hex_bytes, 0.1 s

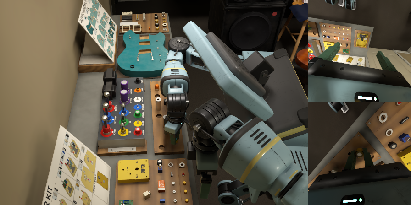R 66 1039 915, 0 100 0, -47 0 -88, 23. L 113 721 511, 0 100 0, -5 0 -100, 110. Base. Camera 1081, -1 67 74, 100 2 0

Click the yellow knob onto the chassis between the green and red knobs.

73B80A78A800800800E50800800800800800800000800800800
